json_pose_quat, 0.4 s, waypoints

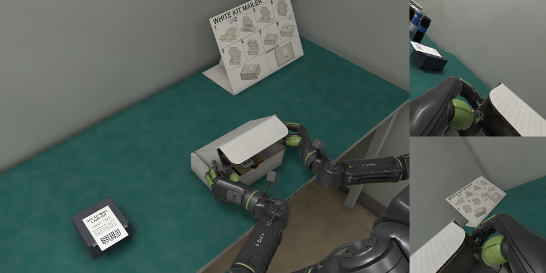R 545 -111 118, 88 41 -24, 45 -88 15, 1, tips 17 41 123, 26 59 126, 6 56 126, -10 42 56, -22 41 51. L 542 112 117, 87 -42 -23, -46 -88 -14, 4, tips 13 -41 123, 25 -62 127, 5 -57 125, -10 -43 56, -22 -42 51. Base. Camera -11 595 989, 55 -43 -71, -61 -79 0
{"right": {"position": [0.545, -0.111, 0.118], "rotation": [0.086, -0.754, -0.228, -0.610], "gripper": 0.001, "thumb": [0.017, 0.041, 0.123], "index": [0.026, 0.059, 0.126], "middle": [0.006, 0.056, 0.126], "ring": [-0.010, 0.042, 0.056], "little": [-0.022, 0.041, 0.051]}, "left": {"position": [0.542, 0.112, 0.117], "rotation": [0.096, 0.751, -0.229, 0.612], "gripper": 0.004, "thumb": [0.013, -0.041, 0.123], "index": [0.025, -0.062, 0.127], "middle": [0.005, -0.057, 0.125], "ring": [-0.010, -0.043, 0.056], "little": [-0.022, -0.042, 0.051]}, "base": [0.000, 0.000, 0.000]}

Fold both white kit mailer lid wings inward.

{"right": {"position": [0.544, -0.106, 0.112], "rotation": [0.094, -0.754, -0.243, -0.603], "gripper": 0.000, "thumb": [0.018, 0.054, 0.118], "index": [0.022, 0.048, 0.123], "middle": [0.006, 0.047, 0.122], "little": [-0.021, 0.041, 0.051]}, "left": {"position": [0.541, 0.107, 0.113], "rotation": [0.104, 0.753, -0.239, 0.604], "gripper": 0.000, "thumb": [0.017, -0.057, 0.118], "index": [0.021, -0.043, 0.120], "middle": [0.005, -0.047, 0.121], "little": [-0.021, -0.041, 0.051]}}
